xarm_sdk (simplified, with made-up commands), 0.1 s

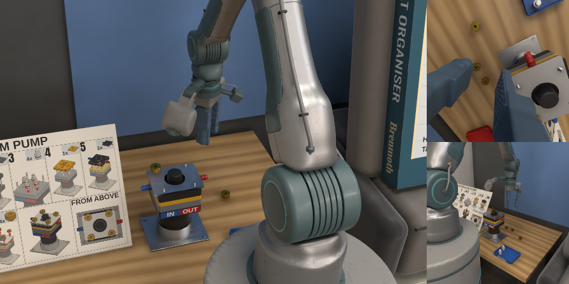R 519 40 235, 0 -1 -100, -77 63 -1, 31. Base. Camera -619 366 1086, 77 -24 -59, -26 -96 5
arm.set_servo_cartesian([518.6, 40.0, 235.0, -179.6, -0.1, -129.3])
arm.set_gripper_position(291)
base.move(0.0, 0.0, 0.0)

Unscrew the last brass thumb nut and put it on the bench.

arm.set_servo_cartesian([505.9, 99.5, 236.8, -179.9, 0.1, -138.5])
base.move(-0.2, 0.1, 0.0)
